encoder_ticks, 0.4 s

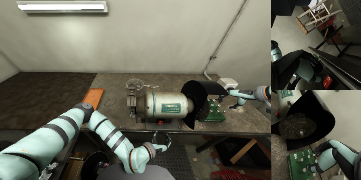R joints 1 73 21 107 114 -90 7, 407 -453 182, 5 -4 -100, 86 52 2, 34, tips 13 16 104, 17 63 106, 3 63 105. L joints 69 16 -107 119 -3 -80 33, 301 -133 43, 92 -29 -25, 34 93 17, 35, tips 13 -15 104, 18 -63 105, 4 -63 105. Torso joints 323. Base. Head 2 40. Camera 105 0 550, 73 2 -68, 3 -100 0
2063,2875,2286,3270,3343,1025,2124,34,13,16,104,17,63,106,3,63,105,2828,2229,836,3403,2008,1142,2423,35,13,-15,104,18,-63,105,4,-63,105,323,0,0,2048,2068,2504

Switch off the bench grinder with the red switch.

2028,2909,2350,3272,3404,995,2136,35,13,16,104,17,63,105,3,63,105,2827,2228,835,3401,2007,1143,2424,36,13,-15,104,18,-63,105,4,-63,105,324,0,0,2048,2068,2504
